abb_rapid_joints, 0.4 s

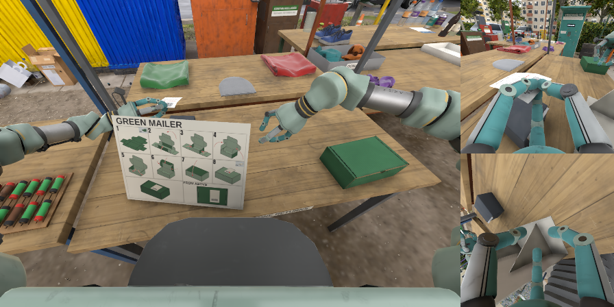R joints 92 48 -92 108 -102 67 16, 521 -123 974, 19 50 -84, -87 -31 -38, 42, tips 0 -29 146, 25 15 147, -25 14 147. L joints 86 54 -116 70 -132 -57 11, 652 258 1002, 53 -85 -4, -70 -46 55, 0, tips 0 8 146, 6 -3 146, -7 -4 147. Torso joints 348. Base. Head 0 50. Camera 103 1 1378, 64 0 -77, 0 -100 0
T_ROB_R: MoveAbsJ [92.0,48.0,-92.2,108.3,-101.6,66.5,16.0], vmax, fine, tool0;
T_ROB_R: g_MoveTo 41.6;
T_ROB_R: Set_thumb [0.0,-28.5,146.1];
T_ROB_R: Set_index [24.9,14.6,146.7];
T_ROB_R: Set_middle [-25.1,14.4,146.8];
T_ROB_L: MoveAbsJ [85.8,53.6,-115.8,70.2,-131.9,-56.9,11.4], vmax, fine, tool0;
T_ROB_L: g_MoveTo 0.0;
T_ROB_L: Set_thumb [0.0,7.5,146.2];
T_ROB_L: Set_index [6.0,-2.6,145.9];
T_ROB_L: Set_middle [-6.9,-3.8,147.1];
Set_torso [347.6];
Set_base [0.0,0.0,0.0];
Set_head [0.1,49.9];

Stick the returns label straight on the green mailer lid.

T_ROB_R: MoveAbsJ [92.1,48.1,-92.2,108.4,-101.6,66.5,16.0], vmax, fine, tool0;
T_ROB_R: g_MoveTo 41.8;
T_ROB_R: Set_thumb [0.0,-28.7,146.1];
T_ROB_R: Set_index [25.3,14.8,146.8];
T_ROB_R: Set_middle [-25.5,14.5,146.9];
T_ROB_L: MoveAbsJ [98.1,54.9,-119.0,72.0,-137.0,-54.6,22.2], vmax, fine, tool0;
T_ROB_L: Set_thumb [0.0,-1.0,141.7];
T_ROB_L: Set_index [-4.7,2.6,139.3];
T_ROB_L: Set_middle [6.4,3.9,139.0];
Set_base [0.0,-0.1,0.0];
